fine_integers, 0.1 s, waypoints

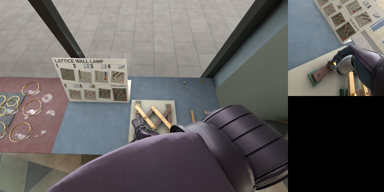R 263 -41 51, 0 0 -100, 100 2 0, 7, tips 13 31 104, 20 50 105, 5 50 105, -9 35 47, -18 35 43. Base. Head -22 63. Camera 108 -26 749, 42 -17 -89, -38 -92 0
26274,-4137,5111,21957,22453,45,655,1254,3070,10374,2003,4959,10461,472,5012,10452,-884,3516,4699,-1834,3504,4269,0,0,0,-3901,10983

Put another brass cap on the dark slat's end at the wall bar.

26269,-4149,5210,22064,22335,-36,0,1253,3570,10274,1903,4659,10461,507,4615,10293,-856,3490,4719,-1797,3505,4258,-45,-66,-8,-3894,10983
